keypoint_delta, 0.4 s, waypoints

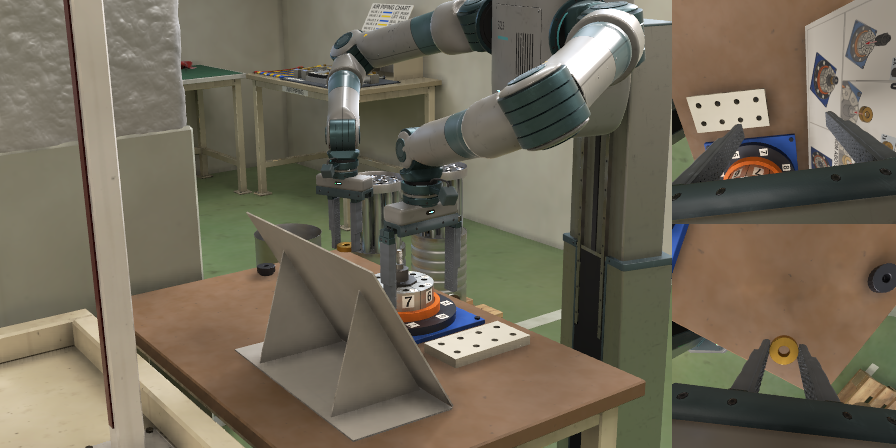R 3 666 2131, 0 100 0, -83 0 56, 43. L 132 586 1578, -1 100 1, -82 0 -58, 128. Base. Camera 725, -1 28 96, 100 3 0

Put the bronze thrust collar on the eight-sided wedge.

R547424358492500505509500494 L500501499499499500499499500 B500500500
